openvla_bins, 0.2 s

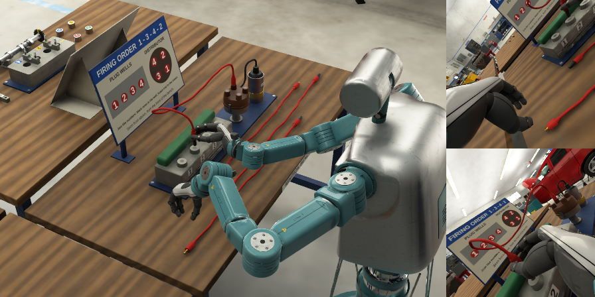R -91 -48 2267, -99 3 12, 8 -63 78, 11, tips 15 33 125, 24 59 126, 6 59 125. L -106 190 1985, -3 82 57, 86 31 -41, 28, tips 15 -26 124, 23 -68 126, 6 -68 126. Base. Camera 2339, -1 -78 -63

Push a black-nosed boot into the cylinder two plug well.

128 129 129 128 126 131 0 128 128 128 128 128 128 128 128 128 128 128 128 128 128 128 73 128 128 128 128 128 128 128 128 128 128 128 128
